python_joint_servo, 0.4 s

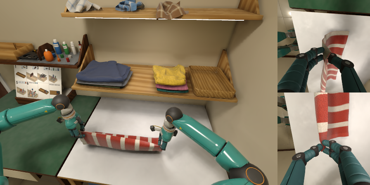R joints 101 86 -62 111 -76 87 -130, 483 -260 929, 3 14 -99, 100 0 3, 0, tips 0 -10 145, 12 4 146, -12 3 146. L joints 109 75 -62 113 -75 90 64, 472 177 957, 3 -14 -99, 100 0 3, 0, tips 0 10 146, 12 -6 147, -12 -6 147. Torso joints 385. Base. Camera 38 -206 1601, 79 12 -60, 14 -99 -1
right.servo_j([1.764, 1.495, -1.077, 1.931, -1.321, 1.518, -2.264])
right.gripper.move(0.000)
right.move_thumb(0.000, -0.010, 0.145)
right.move_index(0.012, 0.004, 0.146)
right.move_middle(-0.012, 0.003, 0.146)
left.servo_j([1.898, 1.317, -1.082, 1.968, -1.309, 1.574, 1.121])
left.gripper.move(0.000)
left.move_thumb(0.000, 0.010, 0.146)
left.move_index(0.012, -0.006, 0.147)
left.move_middle(-0.012, -0.006, 0.147)
torso.move(0.385)
base.move(0.000, 0.000, 0.000)

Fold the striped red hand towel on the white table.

right.servo_j([1.719, 1.531, -1.081, 2.009, -1.326, 1.477, -2.235])
right.move_thumb(0.000, 0.017, 0.129)
right.move_index(0.012, -0.017, 0.134)
right.move_middle(-0.012, -0.017, 0.135)
left.servo_j([1.857, 1.344, -1.085, 2.042, -1.315, 1.539, 1.155])
left.move_thumb(0.000, -0.022, 0.127)
left.move_index(0.012, 0.017, 0.134)
left.move_middle(-0.012, 0.019, 0.133)
